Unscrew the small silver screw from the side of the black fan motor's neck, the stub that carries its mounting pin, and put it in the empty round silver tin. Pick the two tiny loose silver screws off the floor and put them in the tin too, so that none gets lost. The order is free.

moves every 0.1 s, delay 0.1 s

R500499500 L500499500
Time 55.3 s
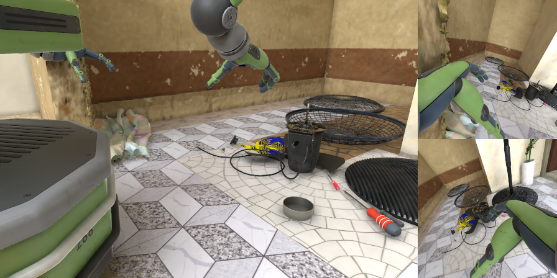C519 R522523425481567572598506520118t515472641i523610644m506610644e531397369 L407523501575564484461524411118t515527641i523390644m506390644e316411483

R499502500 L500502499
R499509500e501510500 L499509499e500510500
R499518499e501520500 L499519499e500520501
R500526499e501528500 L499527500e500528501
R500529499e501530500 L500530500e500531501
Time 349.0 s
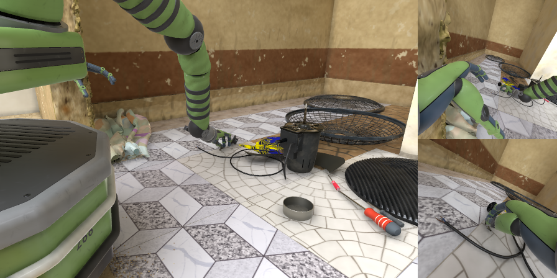C519 R514613534509593536560466572012t527588630i523606644m506623644e489492442 L407535501575564484461524411118t515527641i523390644m506390644e315423483

R501480506479503499500e484474521
R500481506479503499500e483479517
R499481506480502499500e483486515
R499483506483502499500e485493510
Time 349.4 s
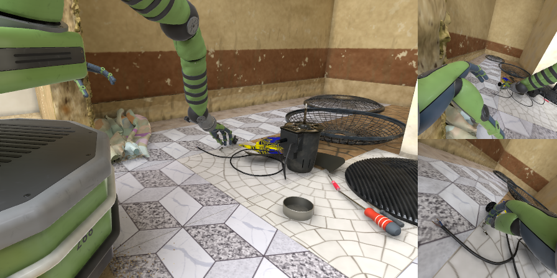C519 R515608535511598514563482576012t527588630i523606644m506623644e485483448 L408535501575564484461524411118t515527641i523390644m506390644e315423483

R499486504486501500500
R498490503490501500500
hold
hold
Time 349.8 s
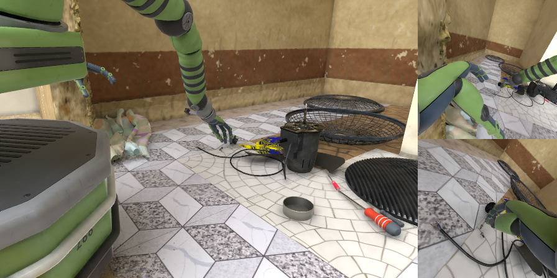C519 R515604535512599498564494577012t527588630i523606644m506623644e481481450 L407535501575564484461524411118t515527641i523390644m506390644e315423483

hold
hold
hold
R500499499
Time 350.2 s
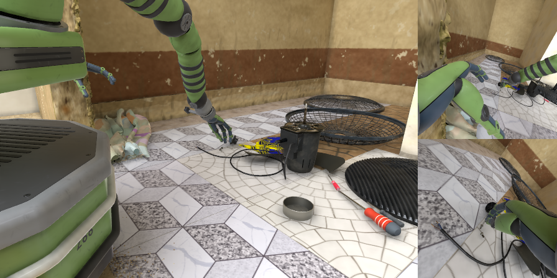C519 R515604535512599495564496577012t527588630i523606644m506623644e481482451 L407535501575564484461524411118t515527641i523390644m506390644e315423483

Rt497477512i500487500m500485502
Rt497473514i500487501m500480504
Ri500488500m500480502
Ri500495500m500487500
Rt499495501i500497499m500492498
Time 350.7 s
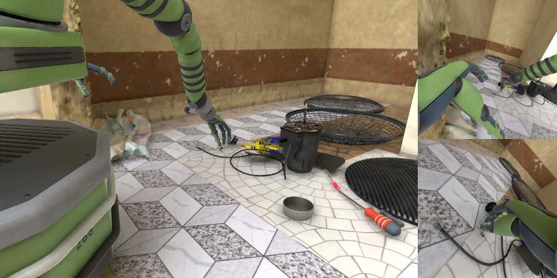C519 R515604535512599495564496577020t524564643i523593645m506605647e481482450 L407535501575564484461524411118t515527641i523390644m506390644e315423483

Rm500493498
Rt499496501m500495498
Rt499494500
hold
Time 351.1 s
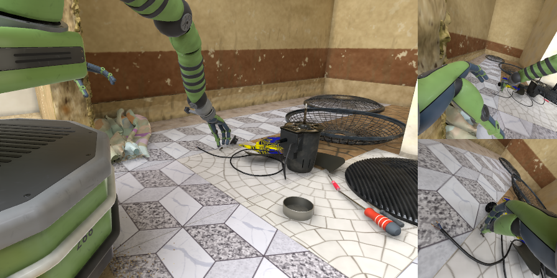C519 R515604535512599495564496577019t523559644i523590644m506596645e481482450 L407535501575564484461524411118t515527641i523390644m506390644e315423483

Rt500497500
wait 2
R500499501501501501500
R501500502502503503500
R503501505504506505500
